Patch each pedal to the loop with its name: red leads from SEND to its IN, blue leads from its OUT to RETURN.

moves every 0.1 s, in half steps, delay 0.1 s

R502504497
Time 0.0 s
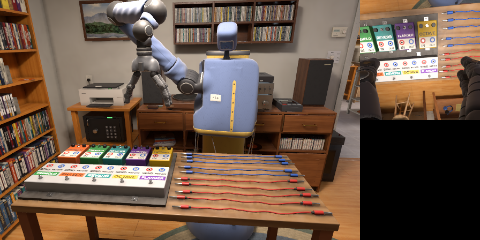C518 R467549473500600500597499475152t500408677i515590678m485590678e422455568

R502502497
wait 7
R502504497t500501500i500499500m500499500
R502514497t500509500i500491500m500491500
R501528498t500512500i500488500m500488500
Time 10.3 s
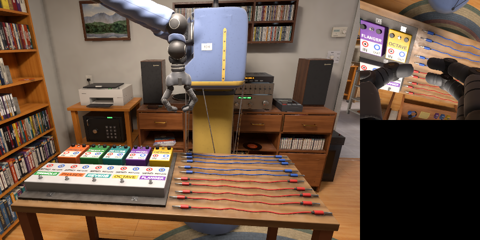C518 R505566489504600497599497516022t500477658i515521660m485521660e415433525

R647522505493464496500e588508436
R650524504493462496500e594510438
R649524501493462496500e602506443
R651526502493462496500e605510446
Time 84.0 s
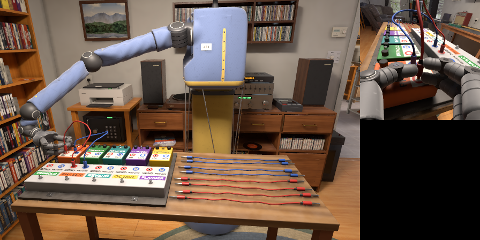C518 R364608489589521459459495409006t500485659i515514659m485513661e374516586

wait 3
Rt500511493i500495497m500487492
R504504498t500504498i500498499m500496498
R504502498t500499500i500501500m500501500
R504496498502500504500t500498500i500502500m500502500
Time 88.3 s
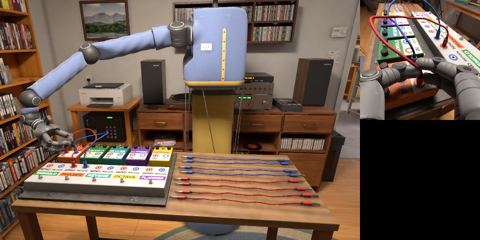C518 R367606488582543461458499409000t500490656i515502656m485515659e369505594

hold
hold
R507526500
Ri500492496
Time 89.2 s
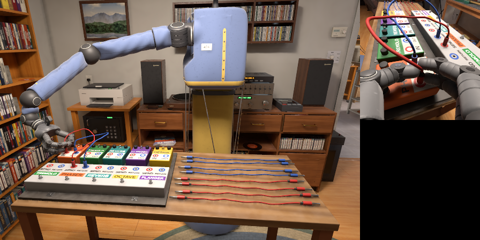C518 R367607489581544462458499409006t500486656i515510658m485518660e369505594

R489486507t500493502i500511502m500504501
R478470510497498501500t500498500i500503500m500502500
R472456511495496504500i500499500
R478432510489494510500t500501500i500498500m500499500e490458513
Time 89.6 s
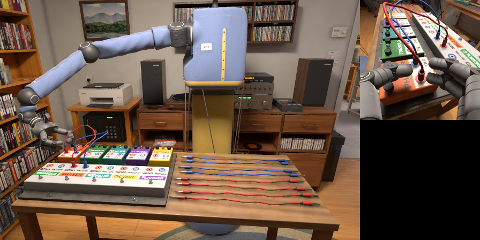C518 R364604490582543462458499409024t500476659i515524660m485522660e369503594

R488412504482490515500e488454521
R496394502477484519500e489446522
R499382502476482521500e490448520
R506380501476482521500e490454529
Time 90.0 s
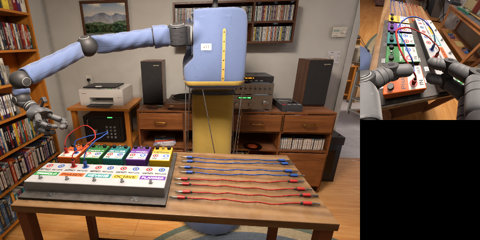C518 R359582492579547462467481408022t500477659i515522660m485522660e366493599

R515388502476480521500
R536410503475478522500
R563440501476478521500
R595470497476478521500
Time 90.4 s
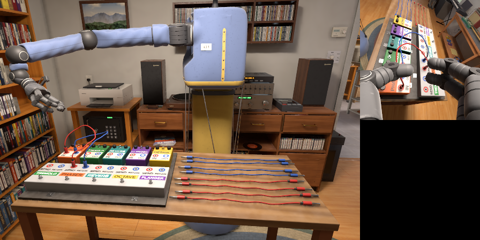C518 R363561493576554463485460410022t500477659i515522660m485521660e364484609

R622492495475478522500
R640504493474478524500
R644508494472476523500
R646508495472474523500
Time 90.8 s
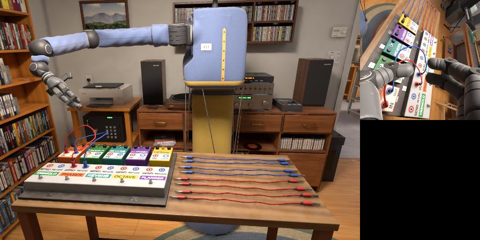C518 R389558492572560465508443418022t500477659i515522660m485521660e364483623

R649508494472474523500
R649508494475474522500
R647510493475474522500
R650508492475474522500
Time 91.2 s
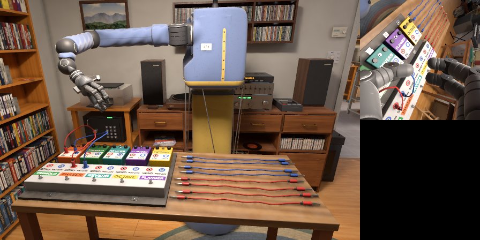C518 R420560491567566467534433435022t500477659i515522660m485521660e364483626

R649508494477472523500
R646508495478472522500e498498476
R648508491478470522500e502496462
R645508492478470522500
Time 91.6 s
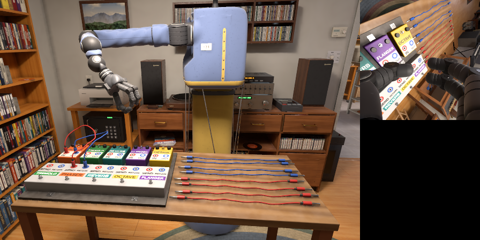C518 R451561490562572468557431456022t500477659i515522660m485521660e364484617

R649510494479468523500
R646508495479470523500
R647508493479468523500e519506411
R644510494480468521500e527502402
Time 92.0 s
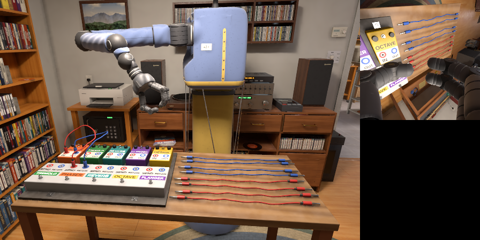C518 R483562489556577470576438482022t500477659i515522660m485521660e367486596

R641510494481468519500
R634512495483470520500
R629518496484470518500e551508393
R622516495485472517500e555500398
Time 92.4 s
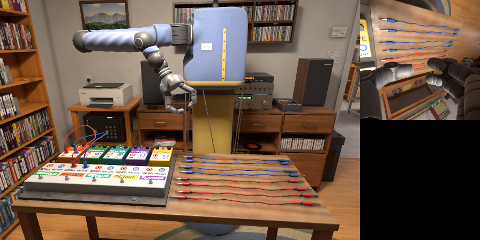C518 R512564488551582472586450509022t500477659i515522660m485521660e377488566

R620518495487472518500e564498394
R615520495487472518500e575496396
R614522494488474516500
R617522496488472516500
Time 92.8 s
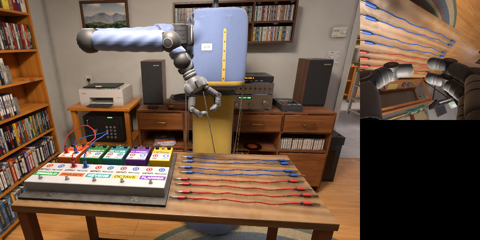C518 R537568487546585474587463532022t500477659i515522660m485521660e394488537

R617522496488472516500
R615522495488472516500
R615522495490470517500
R615520495490470517500
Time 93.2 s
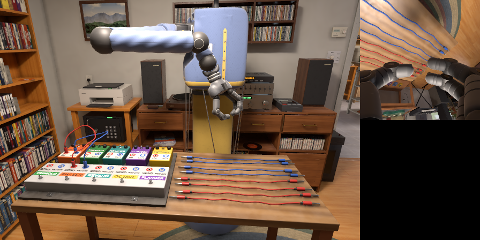C518 R562572486540588476582477553022t500477659i515522660m485521660e419489513

R617520496491470515500
R619522497491470515500
R621524496491470515500
R624526496491468515500
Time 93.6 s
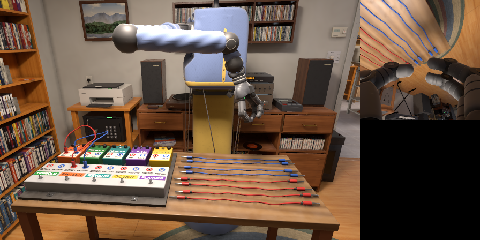C518 R587577485535591479569490572022t500477659i515522660m485521660e449488495

R622538495490464517500
R617556496490462517500e636498472
R594576496491462518500e614508482
R568592496492462516500e587520492
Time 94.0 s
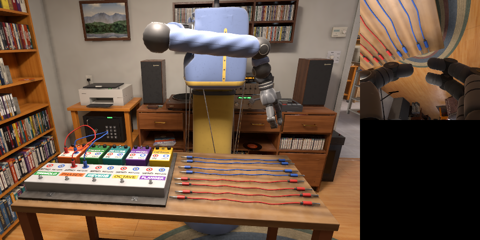C518 R612586484528594481548503588022t500477659i515522660m485521660e481489486

R539600498493466515500
R520600498493470512500
R511596497495474509500
R508592498497478510500
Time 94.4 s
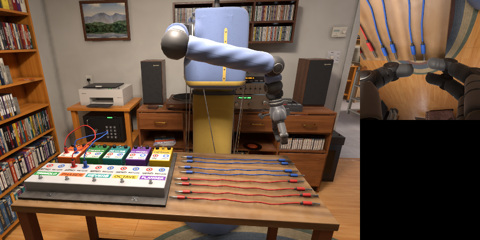C518 R620606484522596483524511596022t500477659i515522660m485521660e499495485

R507572497498482508500
R507550497499488506500
R503526495499494502500
hold
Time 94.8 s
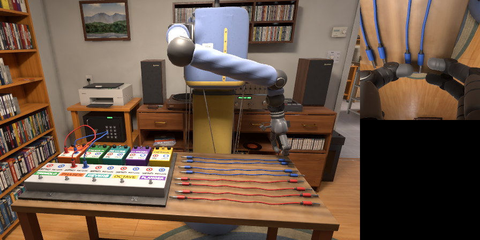C518 R621619484519597484511514598022t500477659i515522660m485521660e505503486

hold
R501504498
hold
hold
R502506497
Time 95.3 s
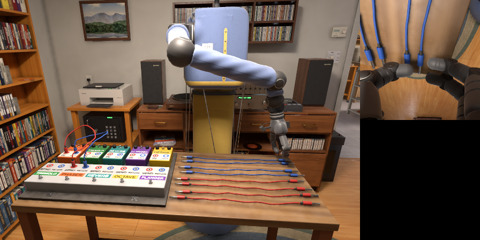C518 R621620484519597484511514598022t500477659i515522660m485521660e504503486

R500506496
hold
hold
hold
R502516497
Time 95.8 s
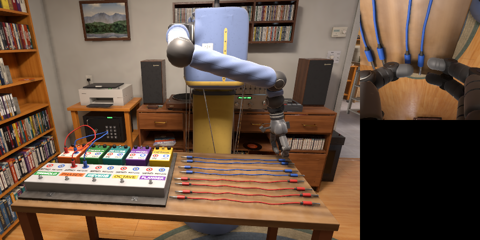C518 R621620483519597484511514598022t500477659i515522660m485521660e504503486

R502528497
R502534497
R502532497
R503528499
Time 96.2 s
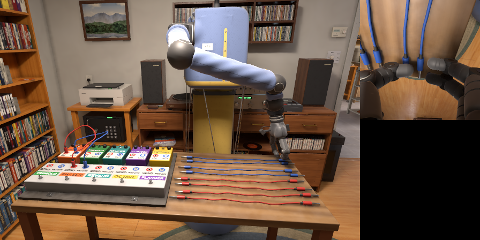C518 R621624483519597484511514598022t500477659i515522660m485521660e505506486

R503522499e496500500
R501514498
hold
R500512496
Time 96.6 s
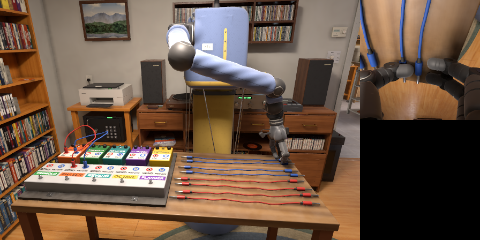C518 R621627484519597484511514598021t500478658i515521660m485521660e505507487

Rt500499501
Rt500502501i500496501m500496500
Rt500503501m500495500
Rt500504501i500496501m500495500
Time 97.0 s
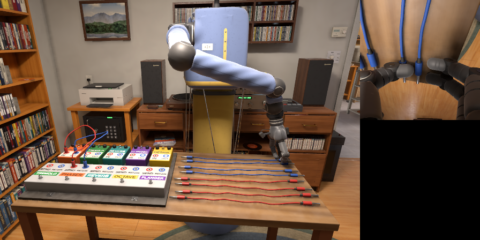C518 R621627483519597484511514598020t500478658i515521659m485521660e505507487

Rt500503501i500496501m500495500
Rt500502501i500496500m500495500
Rt500502501i500495500m500495500
Rt500503501i500496501m500495500
